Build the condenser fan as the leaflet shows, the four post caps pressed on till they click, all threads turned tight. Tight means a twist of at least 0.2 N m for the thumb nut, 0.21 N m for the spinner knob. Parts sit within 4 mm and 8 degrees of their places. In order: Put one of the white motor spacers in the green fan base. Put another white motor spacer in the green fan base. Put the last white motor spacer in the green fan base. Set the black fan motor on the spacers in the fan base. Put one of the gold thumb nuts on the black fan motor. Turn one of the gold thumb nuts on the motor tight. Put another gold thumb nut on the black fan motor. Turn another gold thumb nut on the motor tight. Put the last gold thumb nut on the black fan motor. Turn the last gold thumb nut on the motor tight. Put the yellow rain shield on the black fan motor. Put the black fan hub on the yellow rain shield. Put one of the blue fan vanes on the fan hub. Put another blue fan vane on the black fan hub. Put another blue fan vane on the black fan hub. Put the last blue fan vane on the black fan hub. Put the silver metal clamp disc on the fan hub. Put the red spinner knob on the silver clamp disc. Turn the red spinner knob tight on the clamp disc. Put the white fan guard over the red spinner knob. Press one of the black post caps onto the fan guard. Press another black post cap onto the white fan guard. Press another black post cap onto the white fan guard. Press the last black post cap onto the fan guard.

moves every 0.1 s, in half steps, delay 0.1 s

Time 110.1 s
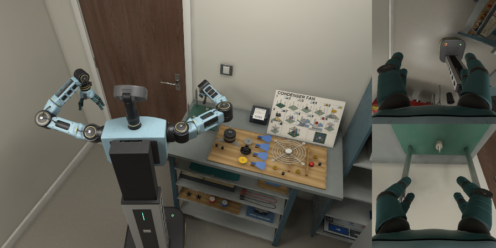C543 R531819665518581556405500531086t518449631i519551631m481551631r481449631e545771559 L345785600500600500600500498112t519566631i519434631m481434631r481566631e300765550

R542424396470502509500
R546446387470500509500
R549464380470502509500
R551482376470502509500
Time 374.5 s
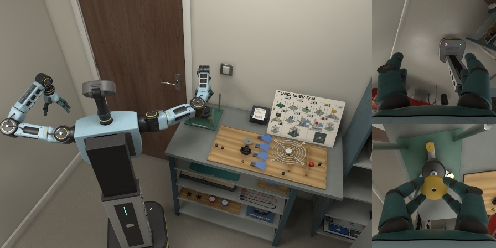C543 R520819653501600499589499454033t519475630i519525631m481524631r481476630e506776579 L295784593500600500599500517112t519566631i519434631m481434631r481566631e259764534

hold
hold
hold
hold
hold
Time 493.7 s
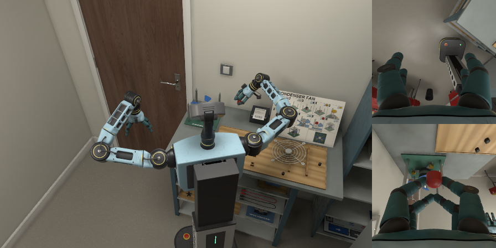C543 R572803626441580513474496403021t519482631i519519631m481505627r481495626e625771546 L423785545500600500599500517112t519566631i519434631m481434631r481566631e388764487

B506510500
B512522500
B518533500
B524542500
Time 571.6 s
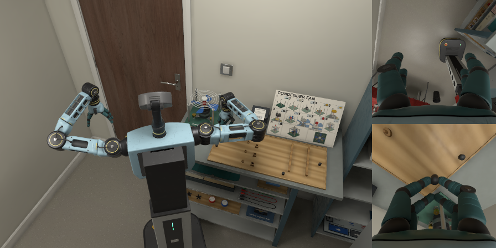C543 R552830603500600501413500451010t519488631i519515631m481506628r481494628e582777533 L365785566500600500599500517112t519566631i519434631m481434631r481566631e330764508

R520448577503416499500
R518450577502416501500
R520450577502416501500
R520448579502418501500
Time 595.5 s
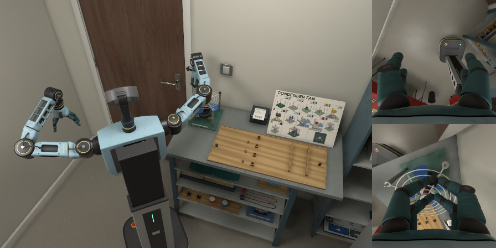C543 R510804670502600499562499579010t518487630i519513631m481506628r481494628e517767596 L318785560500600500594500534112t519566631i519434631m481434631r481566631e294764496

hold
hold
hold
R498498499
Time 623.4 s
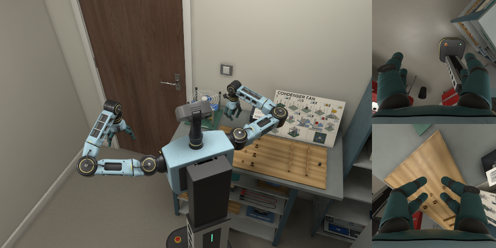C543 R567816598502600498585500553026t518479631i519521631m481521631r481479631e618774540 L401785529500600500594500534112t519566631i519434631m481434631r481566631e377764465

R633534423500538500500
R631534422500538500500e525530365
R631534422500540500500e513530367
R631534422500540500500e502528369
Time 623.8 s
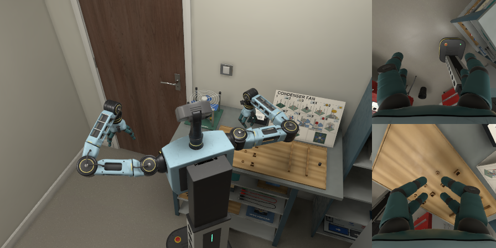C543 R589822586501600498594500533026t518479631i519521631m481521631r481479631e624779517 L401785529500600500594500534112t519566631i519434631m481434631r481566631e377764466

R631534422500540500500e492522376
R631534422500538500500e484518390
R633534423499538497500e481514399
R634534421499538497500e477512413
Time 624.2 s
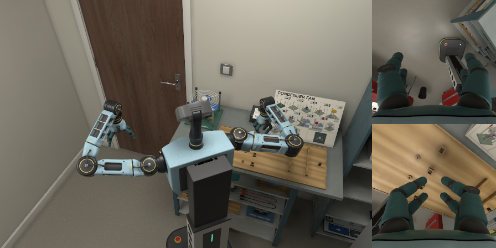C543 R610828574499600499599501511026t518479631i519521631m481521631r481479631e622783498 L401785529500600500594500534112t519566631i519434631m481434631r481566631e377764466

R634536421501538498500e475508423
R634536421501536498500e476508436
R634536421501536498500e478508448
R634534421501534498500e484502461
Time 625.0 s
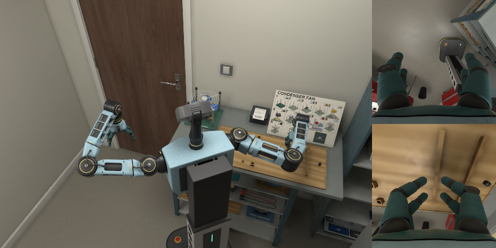C543 R654839550498600500596502472026t518479631i519521631m481521631r481479631e617785484 L401784529500600500594500534112t519566631i519434631m481434631r481566631e377764466

R636534420500526496500
R633534423500524496500
R619530430500520496500
R597524442500516496500
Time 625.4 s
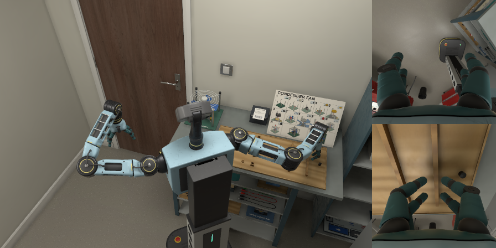C543 R676845537498600501591502458026t518479631i519521631m481521631r481479631e619785489 L401784529500600500594500534112t519566631i519434631m481434631r481566631e377764466

R567516458
R538508476
hold
hold
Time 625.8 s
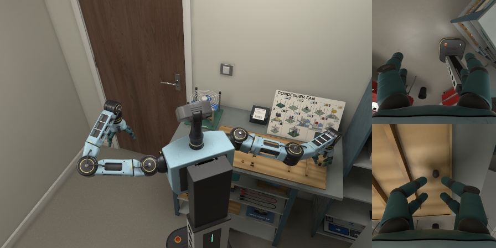C543 R687848531499600501588501453026t518479631i519521631m481521631r481479631e621785494 L401784529500600500594500534112t519566631i519434631m481434631r481566631e377764466

hold
hold
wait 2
R498498499
R496498500
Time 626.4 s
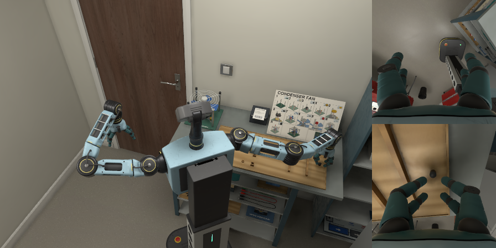C543 R688848531500600500588500453026t518479631i519521631m481521631r481479631e621785494 L401784529500600500594500534112t519566631i519434631m481434631r481566631e377764466

hold
hold
hold
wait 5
R498512499
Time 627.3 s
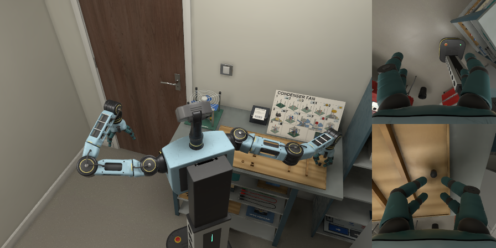C543 R687848531500600500588500453026t518479631i519521631m481521631r481479631e620785494 L401784529500600500594500534112t519566631i519434631m481434631r481566631e377764466

R496526500e500518504
R496538500
R498542499
R499536497
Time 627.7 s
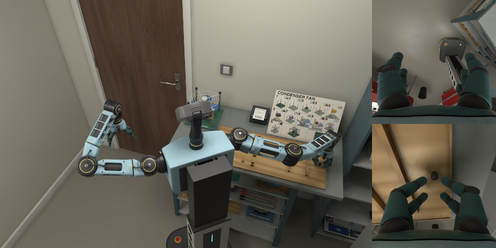C543 R687853531500600500588500453026t518479631i519521631m481521631r481479631e620788495 L401784529500600500594500534112t519566631i519434631m481434631r481566631e377764466

R498526499
R498514499
hold
hold
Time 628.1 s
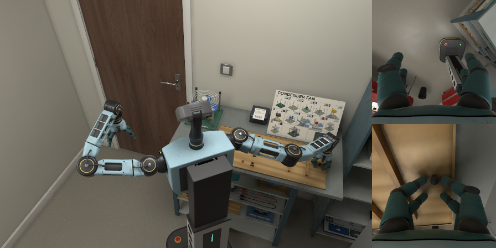C543 R687857531500600500588500453026t518479631i519521631m481521631r481479631e620789495 L401784529500600500594500534112t519566631i519434631m481434631r481566631e377764466

Rt500506500i500495500m500495500r500505500
hold
Rt500506500i500495500m500495500
Rt500506500i500495500m500495500r500505500
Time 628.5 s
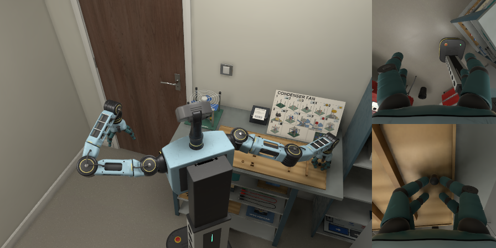C543 R687857531500600501588500453016t518485631i519517631m481517631r481483631e620789495 L401784529500600500594500534112t519566631i519434631m481434631r481566631e377764466

Rt500506500i500495500m500495500r500505500
Ri500495500m500495500
Rt500500499i500500499m500495500r500505500
Rt500504498i500494498m500497499r500502499
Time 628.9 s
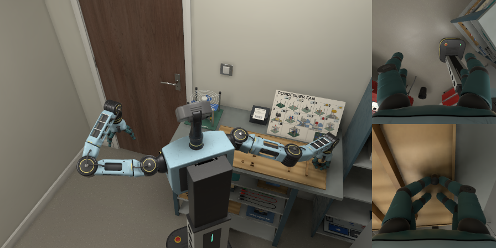C543 R687857531500600501588500453012t518488632i519516632m481511631r481488631e620789495 L401784529500600500594500534112t519566631i519434631m481434631r481566631e377764466

Rt500508497i500489496m500494497r500506497
Rt500511496i500485494m500490495r500510495
Ri500485494
R498494499
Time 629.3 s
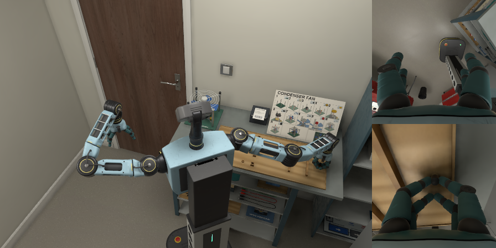C543 R687857531500600500588500453010t518489631i519515631m481506629r481493628e620789495 L401784529500600500594500534112t519566631i519434631m481434631r481566631e377764466

R498488499
R498476499
R498468499
R498458499
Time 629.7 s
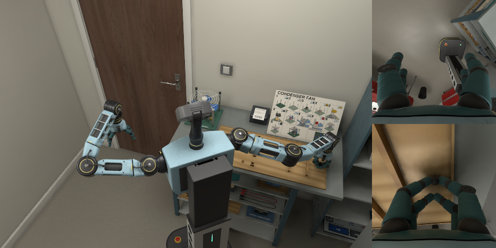C543 R687854531500600501588500453010t518489631i519515631m481506629r481493628e620788494 L401784529500600500594500534112t519566631i519434631m481434631r481566631e377764466

R499452497
R500456500
R500464500
R500478500
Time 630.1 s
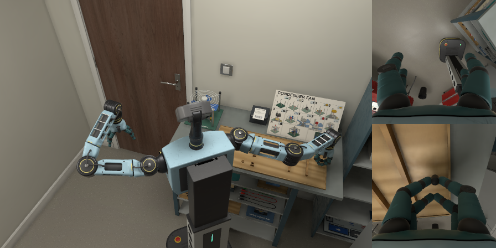C543 R687847531500600501588500453010t518489631i519515631m481506629r481493628e620785493 L401784529500600500594500534112t519566631i519434631m481434631r481566631e377764466

R498488499
hold
hold
hold
R481494510e495506487
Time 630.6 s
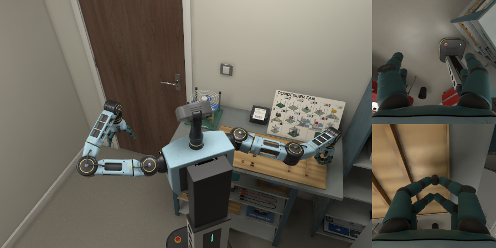C543 R687845531500600501588500453010t518489631i519515631m481506629r481493628e620784493 L401784529500600500594500534112t519566631i519434631m481434631r481566631e377764466

R458488524e493506475
R424480543e486506460
R397472557e484498455
R377466569500502500500e484496459
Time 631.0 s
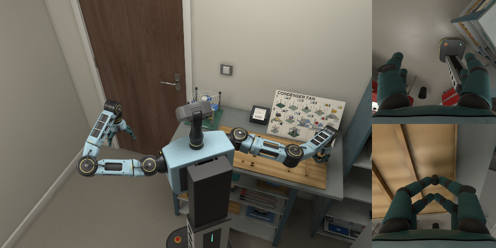C543 R679844535500600500588500453010t518489631i519515631m481506629r481493628e618785487 L402784529500600500594500534112t519566631i519434631m481434631r481566631e377764466

R366464575499502502500e488498471
R361464577e493498484
R360464579e499500497
R360464579e504502510
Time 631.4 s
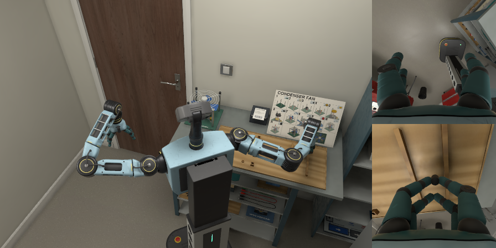C543 R658838548501600500588499453010t518489631i519515631m481506629r481493628e617784483 L401784529500600500594500534112t519566631i519434631m481434631r481566631e377764466

R360464579e511500526
R360464579498500504500e516500539
R360462579e523478550
R359462581e526466563
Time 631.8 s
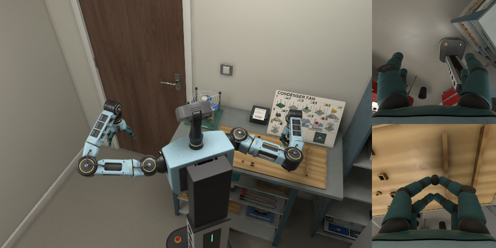C543 R635832561501600499588499453010t518489631i519515631m481506629r481493628e619783488 L401784529500600500594500534112t519566631i519434631m481434631r481566631e377764466

R360464579e525472575
R358466578e523484592
R360464579499500502500
R360464579
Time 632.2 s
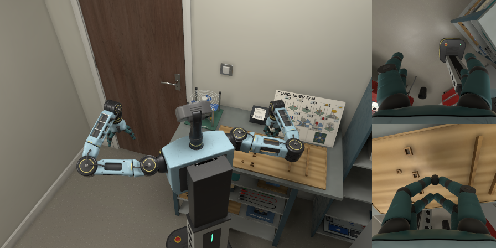C543 R612826574501600499588499453010t518489631i519515631m481506629r481493628e623779502 L401784529500600500594500534112t519566631i519434631m481434631r481566631e377764466

R359462581
R358464578
R358464578
R358464578
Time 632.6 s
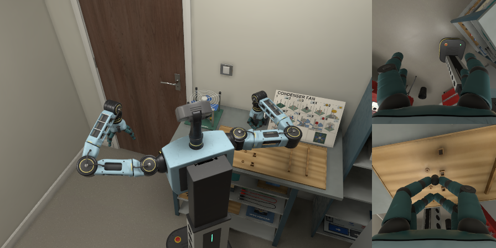C543 R590820587501600498588498453010t518489631i519515631m481506629r481493628e623776524 L401785529500600500594500534112t519566631i519434631m481434631r481566631e377764466

R358462578499500502500
R358462578
R358464578
R357466580501500503500e410470630
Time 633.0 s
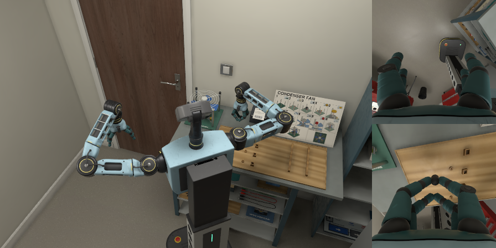C543 R567814601501600497588498453010t518489631i519515631m481506629r481493628e614773548 L401785529500600500594500534112t519566631i519434631m481434631r481566631e377764465

R358468578
R362470578
R369474572
R389486561
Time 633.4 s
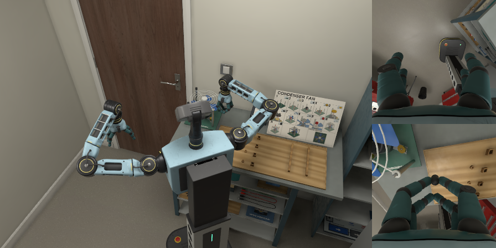C543 R544809614500600496588498453010t518489631i519515631m481506629r481493628e597768567 L401785529500600500594500534112t519566631i519434631m481434631r481566631e377764465

R415498545
R448504526
hold
hold
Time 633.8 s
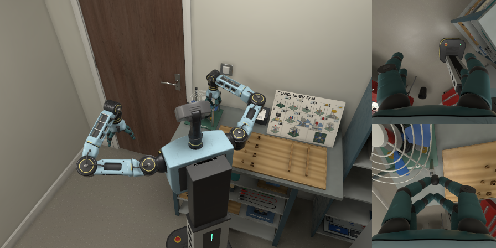C543 R531809621500600497588498453010t518489631i519515631m481506629r481493628e587767573 L401785529500600500594500534112t519566631i519434631m481434631r481566631e377764465

hold
hold
hold
hold
hold
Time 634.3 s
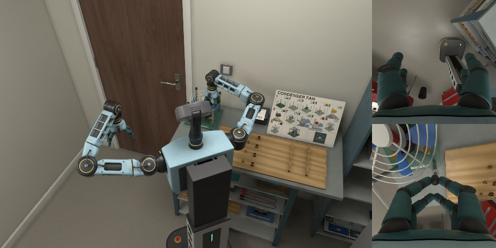C543 R530809622500600497588499453010t518489631i519515631m481506629r481493628e587767573 L401785529500600500594500534112t519566631i519434631m481434631r481566631e377764465

R503498497
hold
hold
hold
hold
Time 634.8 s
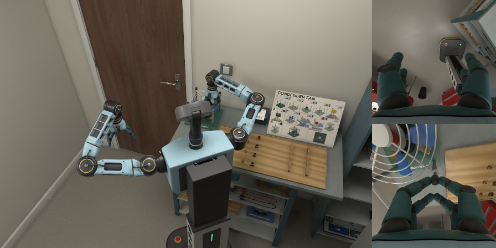C543 R530809621500600497588499453010t518489631i519515631m481506629r481493628e587767573 L401785529500600500594500534112t519566631i519434631m481434631r481566631e377764465

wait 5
R503506499497498503500
R503514499494498504500
R503518499t500508497i500484494
R503518499
R503516499
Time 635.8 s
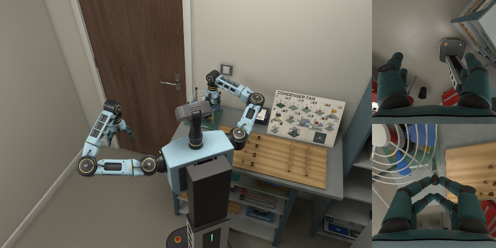C543 R531811622498600495588499453010t518489631i519515631m481506629r481493628e587768573 L401785529500600500594500534112t519566631i519434631m481434631r481566631e377764465

R501514498
R502514496
R502512496
hold
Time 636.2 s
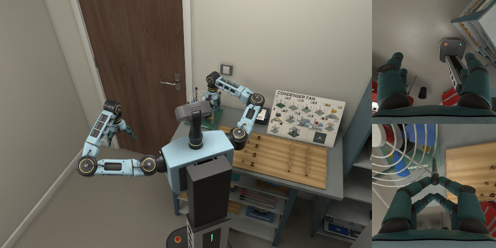C543 R531813622498600495588499453010t518489631i519515631m481506629r481493628e588769573 L401785529500600500594500534112t519566631i519434631m481434631r481566631e377764465

R501504498
hold
hold
hold
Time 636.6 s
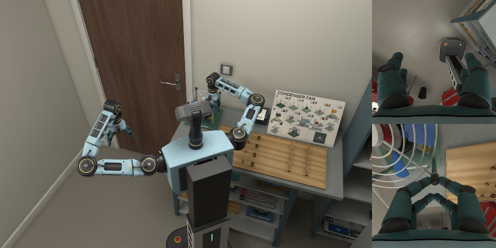C543 R531814622498600495588499453010t518489631i519515631m481506629r481493628e588769573 L401785529500600500594500534112t519566631i519434631m481434631r481566631e377764465

R501502498t500512495i500480491m500490495r500510496
R501508498i500479490m500489494r500511495
R501514498
R501518498
R503518499
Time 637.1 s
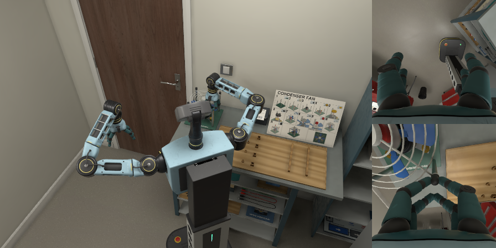C543 R531815621498600495588499453009t518489631i519514631m481505628r481494628e588769573 L401785529500600500594500534112t519566631i519434631m481434631r481566631e377764465

R503520499
R502518501t500513494i500479490m500489494r500511494
Ri500478490m500488494r500512494
Rt500514494i500477489m500487493r500513493
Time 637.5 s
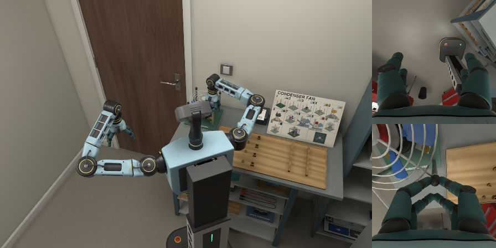C543 R530817621498600496588500453009t518490631i519515631m481505628r481494628e588770573 L401785529500600500594500534112t519566631i519434631m481434631r481566631e377764465

Rt500514494i500475488m500485492r500514492
Rt500515493i500473486m500484490r500516491
hold
hold
R503514499i500472486m500483491
Rt501516493i500472485m500483490r500517490
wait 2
R502506501
R502498501
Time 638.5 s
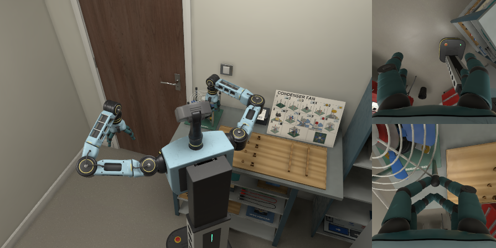C543 R530817621498600496588500453008t519490630i519515630m481505628r481494628e588770573 L401785529500600500594500534112t519566631i519434631m481434631r481566631e377764466

R502494501
R502492501
R503492499499500502500
hold
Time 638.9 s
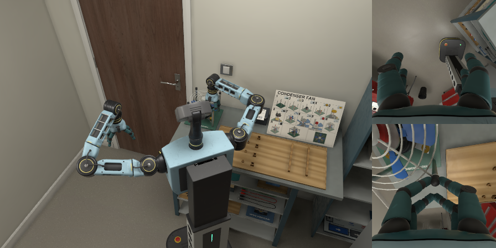C543 R530816621498600495588499453009t519490631i519515631m481505628r481494628e588770573 L401785529500600500594500534112t519566631i519434631m481434631r481566631e377764465

hold
Rt500515493i500473486m500484491r500515491
hold
Ri500474487m500485492r500515492
R502494501r500514492
R502490501
R502488501i500475487
hold
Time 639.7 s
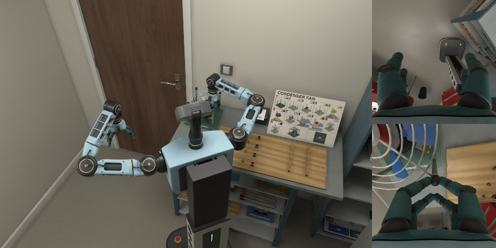C543 R531816621497600494589500453009t519490631i519515631m481505628r481494628e588770573 L401785529500600500594500534112t519566631i519434631m481434631r481566631e377764465

hold
R501492498t500514494i500475488m500486493r500513493
R501496498
R501504498
R501512498
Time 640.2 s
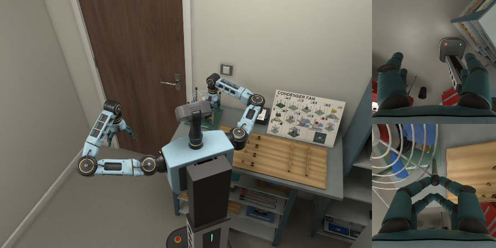C543 R531816621497600494588500453009t518489631i519515631m481505628r481494628e588770573 L401784529500600500594500534112t519566631i519434631m481434631r481566631e377764465

R503518499t500513494i500477489m500488493r500512494 L501500498
R502522501r500511494
R502520501i500478489
Ri500477489r500512494
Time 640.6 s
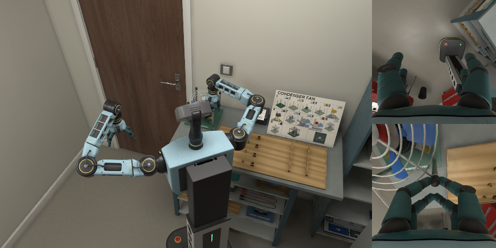C543 R530817621497600496588500453009t518490631i519515631m481505628r481494628e588770573 L401785529500600500594500534112t519566631i519434631m481434631r481566631e377764465

Rt500514494i500475487m500486492r500514492
Rt500515493i500473486m500484491r500516491
Rt500516493i500472485m500483490r500517490
hold
R502510501i500471485m500482490r500518490
R502502501
R502496501
R503492499r500517490
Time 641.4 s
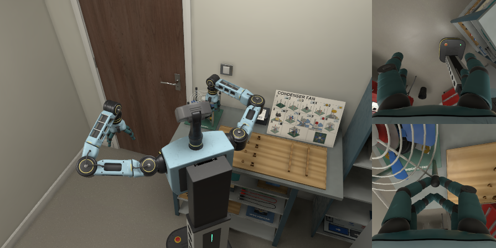C543 R530817621498600496588500453008t518490631i519515630m481505628r481494628e588770573 L401785529500600500594500534112t519566631i519434631m481434631r481566631e377764466

R503492499
Ri500472486m500483490
Rt501515493i500473486m500484491r500516491
Rm500485491r500515491
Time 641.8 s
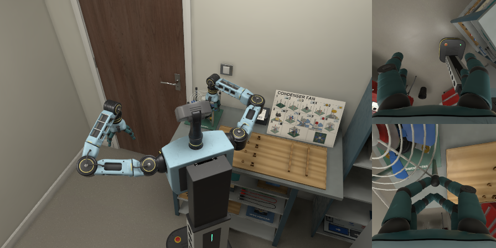C543 R531816621497600495588500453009t519490631i519515631m481505628r481494628e588770573 L401785529500600500594500534112t519566631i519434631m481434631r481566631e377764465

Rt501514494i500474487m500486492r500514492
Ri500475487
Rt500514494i500475488m500487493r500513493
R502492501i500476488
R502490501t500513494
R500488500m500488493r500512493
Ri500477489r500512494
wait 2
R501492498
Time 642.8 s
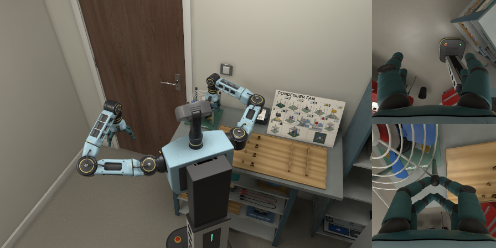C543 R531816621497600494588500453009t518489631i519515631m481505628r481494628e588770573 L401785529500600500594500534112t519566631i519434631m481434631r481566631e377764465

R501494498
R501504498
R503514499
R503520499e497502503
R502524501e497498501
R502524501e497504503
